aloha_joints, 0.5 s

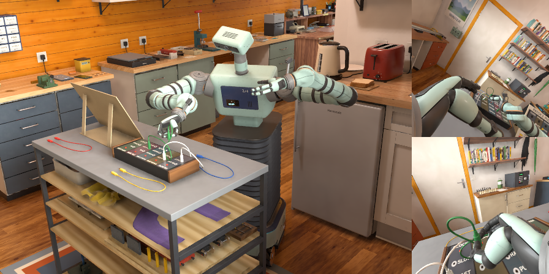R joints 95 45 -60 88 55 -97 171, 740 -110 131, 70 41 -59, 50 -87 0, 2, tips 15 28 90, 16 47 92, 6 38 53. L joints 53 88 -4 115 130 -46 88, 516 188 301, -3 -98 -17, -99 0 13, 81, tips 13 10 103, 18 -89 104, 3 -89 105. Torso joints 110. Base. Camera 2206 635 748, -87 -35 -35, -36 93 -4
[0.921, 1.530, -0.071, 2.006, 2.267, -0.799, 1.534, 1.00, 0.013, 0.010, 0.103, 0.018, -0.089, 0.104, 0.003, -0.089, 0.105, 1.650, 0.788, -1.043, 1.536, 0.966, -1.697, 2.980, 0.03, 0.015, 0.028, 0.090, 0.016, 0.047, 0.092, 0.006, 0.038, 0.053, 0.110, 0.000, 0.000, 0.000]

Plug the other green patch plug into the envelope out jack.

[0.922, 1.530, -0.070, 2.007, 2.268, -0.799, 1.534, 1.00, 0.013, 0.010, 0.103, 0.018, -0.089, 0.104, 0.003, -0.089, 0.105, 1.448, 0.698, -0.924, 1.529, 0.659, -1.601, 2.979, 0.00, 0.017, 0.044, 0.081, 0.019, 0.032, 0.082, 0.006, 0.038, 0.053, 0.110, 0.000, 0.000, 0.000]
